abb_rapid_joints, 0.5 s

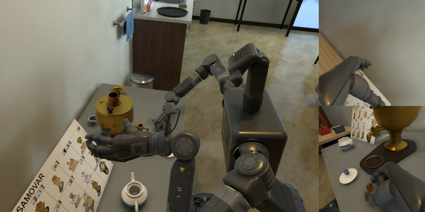R joints 85 79 -117 108 158 -34 -47, 347 -235 20, -38 64 -67, 86 51 0, 19, tips 15 24 124, 15 72 125, 6 43 74, -10 40 66, -21 39 60. L joints 66 46 -8 135 41 -96 117, 491 242 465, 73 -64 -24, -66 -75 -1, 96, tips 15 12 123, 21 -106 124, 4 -106 125, -13 -107 122, -28 -104 102. Torso joints 196. Base. Camera 317 711 921, 6 -80 -60, -99 -12 6
T_ROB_R: MoveAbsJ [85.3,79.3,-116.6,107.6,158.1,-33.8,-46.7], vmax, fine, tool0;
T_ROB_R: g_MoveTo 18.9;
T_ROB_R: Set_thumb [15.2,23.6,124.2];
T_ROB_R: Set_index [15.1,71.7,125.1];
T_ROB_R: Set_middle [6.1,43.3,74.1];
T_ROB_R: Set_ring [-10.2,40.2,66.1];
T_ROB_R: Set_little [-21.3,38.7,59.6];
T_ROB_L: MoveAbsJ [66.5,45.9,-8.0,135.3,40.8,-96.5,116.9], vmax, fine, tool0;
T_ROB_L: g_MoveTo 96.0;
T_ROB_L: Set_thumb [15.1,12.0,123.1];
T_ROB_L: Set_index [21.1,-105.6,124.2];
T_ROB_L: Set_middle [4.0,-106.2,125.3];
T_ROB_L: Set_ring [-12.6,-106.9,121.5];
T_ROB_L: Set_little [-28.1,-104.4,102.2];
Set_torso [196.0];
Set_base [0.0,0.0,0.0];

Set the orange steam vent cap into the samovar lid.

T_ROB_R: MoveAbsJ [85.0,79.2,-116.5,107.8,158.3,-33.4,-47.0], vmax, fine, tool0;
T_ROB_R: g_MoveTo 11.4;
T_ROB_R: Set_thumb [15.2,29.1,124.4];
T_ROB_R: Set_index [15.2,66.2,125.3];
T_ROB_R: Set_middle [6.1,43.3,75.0];
T_ROB_R: Set_ring [-9.2,40.2,66.1];
T_ROB_R: Set_little [-21.3,39.7,59.6];
Set_base [0.0,-0.1,0.0];
